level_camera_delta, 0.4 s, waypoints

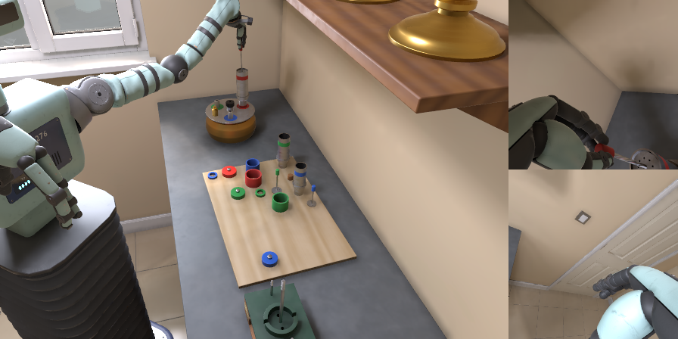R -236 288 312, 0 100 0, 91 0 -42, 81, tips 13 -10 103, 18 89 104, 3 90 105. L -52 546 1455, 0 100 0, -25 0 -97, 6, tips 13 -29 105, 20 -48 106, 6 -48 105. Base. Camera 920, 0 62 79, 100 0 0

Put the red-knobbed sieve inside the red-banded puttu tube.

R500500500500500500500 L503530499500500500494t500494499i500502500m500502500 B500500500
